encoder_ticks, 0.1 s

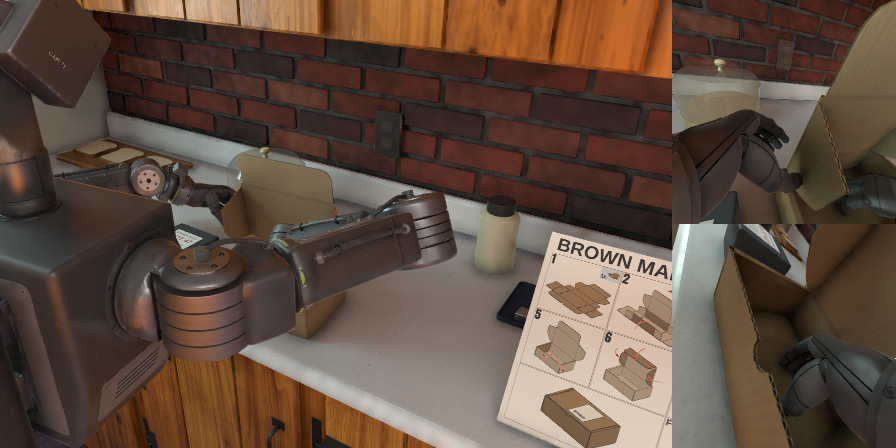R joints 89 31 -116 107 42 -42 65, 498 -29 915, 1 0 -100, 81 59 1, 46, tips 12 10 105, 18 69 106, 3 68 105, -11 69 102, -23 71 92. L joints 57 50 -64 98 79 -34 52, 580 104 1034, -4 -76 -64, -100 6 -1, 42, tips 11 -12 104, 18 -67 105, 3 -67 105, -10 -68 102, -23 -70 92. Torso joints 779. Base. Camera -331 -542 1589, 81 38 -46, 42 -91 0
3057,2404,723,3266,2531,1573,2793,46,12,10,105,18,69,106,3,68,105,-11,69,102,-23,71,92,2701,2618,1321,3164,2949,1661,2641,42,11,-12,104,18,-67,105,3,-67,105,-10,-68,102,-23,-70,92,779,0,0,2048

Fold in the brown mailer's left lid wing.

3040,2400,719,3251,2518,1580,2797,44,15,13,104,17,69,106,3,71,107,-11,69,102,-23,70,91,2710,2574,1314,3141,2911,1656,2673,40,13,-13,105,18,-64,105,3,-64,105,-10,-65,102,-23,-68,92,778,0,0,2048
